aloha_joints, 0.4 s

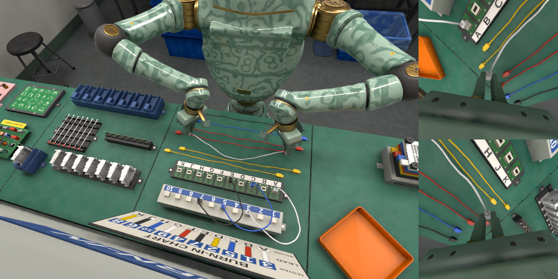R joints 112 30 -124 125 103 -91 63, 398 -176 106, 19 -25 -95, 84 -46 28, 13. L joints 102 40 -112 126 104 -106 62, 403 206 109, 19 27 -95, -84 -46 -29, 13. Torso joints 344. Base. Camera 812 88 818, -47 -21 -86, -26 96 -9
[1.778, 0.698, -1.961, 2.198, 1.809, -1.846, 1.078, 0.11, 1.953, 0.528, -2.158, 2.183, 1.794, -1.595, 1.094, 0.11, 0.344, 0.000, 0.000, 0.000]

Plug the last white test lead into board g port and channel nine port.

[1.746, 0.711, -1.889, 2.308, 1.505, -1.736, 1.553, 0.00, 1.903, 0.683, -2.098, 2.299, 1.416, -1.514, 1.524, 0.00, 0.345, 0.000, 0.000, 0.000]
